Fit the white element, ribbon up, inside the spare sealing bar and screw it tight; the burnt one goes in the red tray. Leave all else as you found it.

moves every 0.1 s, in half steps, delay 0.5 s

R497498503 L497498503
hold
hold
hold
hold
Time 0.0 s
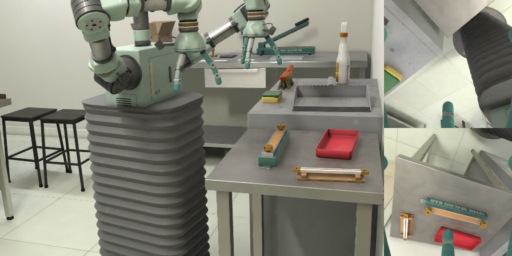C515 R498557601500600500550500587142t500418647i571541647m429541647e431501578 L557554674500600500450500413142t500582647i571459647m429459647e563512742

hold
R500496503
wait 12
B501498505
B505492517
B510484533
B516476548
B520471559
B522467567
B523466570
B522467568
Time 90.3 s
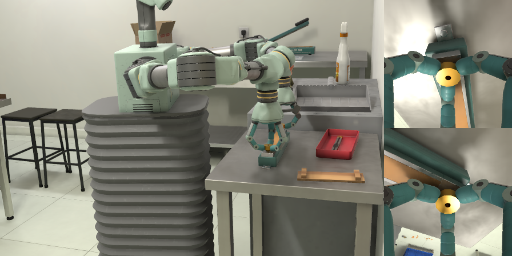C515 R552608582500600500439500421020t500482632i516509631m484509631e501540535 L572608640500600500596500471020t500518632i516491632m484491631e561546709

R499494501500648500500 L499494501500644500500
R499494501500648500500e507514502 L499496501500644500500e496488496
R499494501500648500500 L497494503500644500500
R499494501500646500500 L497496503499644501500
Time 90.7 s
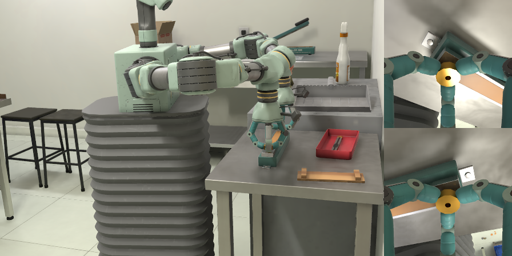C515 R552608582500600500402500479020t500482632i516509631m484509631e501543535 L572608640500600500555500417020t500518632i516491632m484491631e560542709

R499494501500646500500 L497494503500644500500
R499494501500646500500i487491490 L497494503500644500500
R499494501500648500500 L497494503500644500500
R499494501500648500500 L497496503500644500500
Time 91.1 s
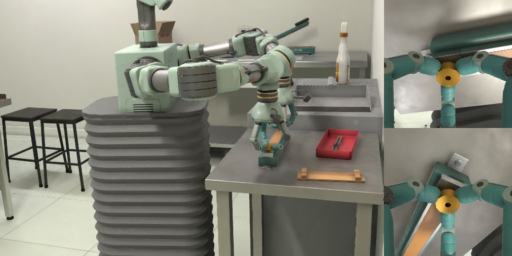C515 R552608582500600500417500556020t500482632i516509631m484509631e501545534 L572608639500600500480500402020t500518632i515491632m484491631e560539708

R499494501500648500500e503514500 L497494503500642500500
R499494501500646500500 L497494503500644500500
R499494501500646500500 L497494503500644500500
R499494501500640500500 L497494503500636500500
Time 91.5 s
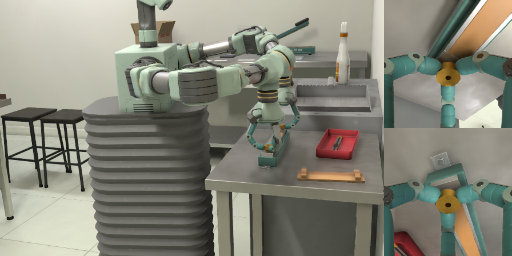C515 R552608582500600500492500600020t500482632i516509632m485509631e501549534 L572608639500600500412500453020t500518632i515491632m484491631e559536708

R499494501500602500500 L497494503500600500500
R497494503500560500500 L497494503500558500500
hold
hold
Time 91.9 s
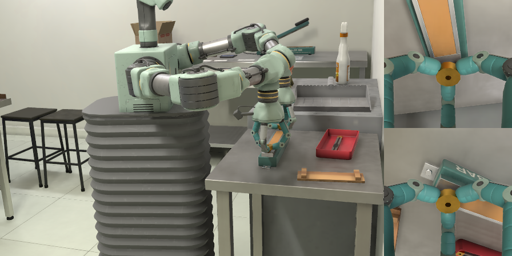C515 R552608582500600500559500581020t500482632i516509632m485509631e502551534 L572608639500600500402500520020t500518632i515491632m484491631e558534707

hold
Li486509489m513509490
Rt500508495i489494493m510493493 Lt500493496i489507493m510507493
R497494503500496500500t500503499i496498498m504497498 L497494503500496500500t500498499i496503498m504503498
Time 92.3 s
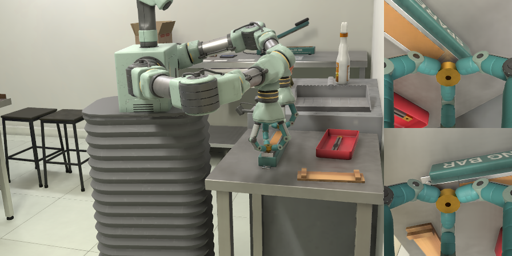C515 R552608582500600500588500548020t500482632i516509632m485509631e502553534 L572608639500600500419500559020t500518632i515491632m484491631e558533707

R497494503500488500500t500499500i501500500m499500500 L497494503500490500500t500501500i500499500m500499500
R497496503500466500500t500498500i502501500m499501500 L497494503500466500500t500502500i501499500m498499500
R497496503500438500500t500497499i502501499m498502499 L497496503500438500500t500503499i502498499m497499499
R499498501500406500500t500497499i503501499m497502499 L497496503500406500500t500503499i503498499m497499499e504518501
R499498501500380500500 L497498503500382500500
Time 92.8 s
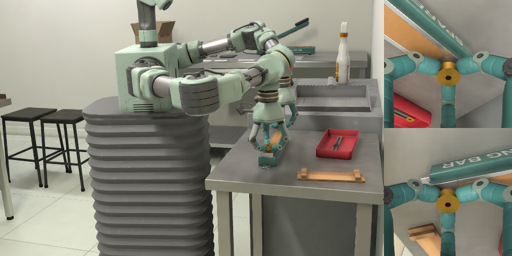C515 R552608582500600500588500547021t500481632i516509632m485509632e502553534 L572608639500600500420500560021t500519632i516491632m484491632e558533707

R499498501500364500500 L500498503499368499500
R497498503500358500500t500499501i501501501m499501501 L500500503499360499500
R497496503500354500500m499501501 L499498501499358499500t500501501i501499501m499499501
R497496503500354500500m499501501 L497498503500356500500
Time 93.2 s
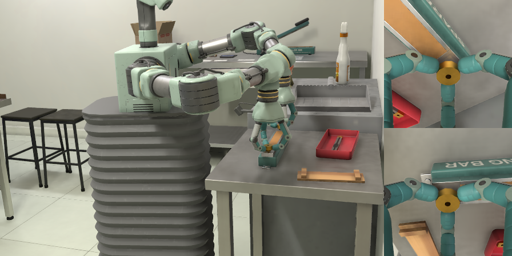C515 R552608582500600500566500575028t500477632i519511632m481511631e502552534 L572607639500600501404500528028t500523632i519489632m481489631e558533707

R497496503500354500500 L497498503500356500500
R497498503500354500500i500501500e500474503 L497498503500356500500
R497496503500352500500 L497498503500356500500
R499496501500352500500m499500500 L497498503500356500500
